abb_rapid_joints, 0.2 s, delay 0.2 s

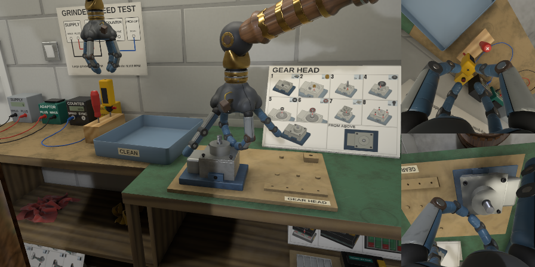R joints 38 70 -117 103 63 -70 24, 576 -104 951, 0 1 -100, 64 77 0, 7, tips 0 -13 163, 144 0 160, 0 14 163, -144 0 160. L joints 55 76 -88 70 76 -86 24, 776 513 1131, 0 0 -100, -99 -16 0, 52, tips 0 36 179, 36 0 179, 0 -35 178, -35 0 179. Torso joints 583. Base. Camera -123 -333 1251, 85 41 -33, 42 -91 -4
T_ROB_R: MoveAbsJ [37.6,70.5,-116.6,102.6,63.5,-69.7,24.4], vmax, fine, tool0;
T_ROB_R: g_MoveTo 6.8;
T_ROB_R: Set_thumb [0.0,-12.8,162.8];
T_ROB_R: Set_index [143.7,0.1,159.8];
T_ROB_R: Set_middle [-0.2,13.6,162.9];
T_ROB_R: Set_ring [-143.7,-0.1,159.7];
T_ROB_L: MoveAbsJ [55.5,75.8,-88.4,69.8,75.9,-86.4,23.8], vmax, fine, tool0;
T_ROB_L: g_MoveTo 51.8;
T_ROB_L: Set_thumb [0.0,36.1,178.8];
T_ROB_L: Set_index [36.0,0.0,179.0];
T_ROB_L: Set_middle [0.1,-35.3,178.4];
T_ROB_L: Set_ring [-35.4,0.0,178.8];
Set_torso [582.9];
Set_base [0.0,0.0,0.0];

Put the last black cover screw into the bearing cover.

T_ROB_R: MoveAbsJ [37.4,70.5,-117.0,102.4,63.4,-69.3,24.5], vmax, fine, tool0;
T_ROB_R: g_MoveTo 5.8;
T_ROB_R: Set_thumb [0.0,-12.3,162.6];
T_ROB_R: Set_index [143.6,0.0,159.9];
T_ROB_R: Set_middle [-0.3,13.4,161.8];
T_ROB_R: Set_ring [-143.7,-0.1,159.9];
T_ROB_L: g_MoveTo 52.1;
T_ROB_L: Set_index [35.6,0.0,178.3];
T_ROB_L: Set_middle [0.1,-35.5,178.5];
T_ROB_L: Set_ring [-35.8,0.0,178.6];
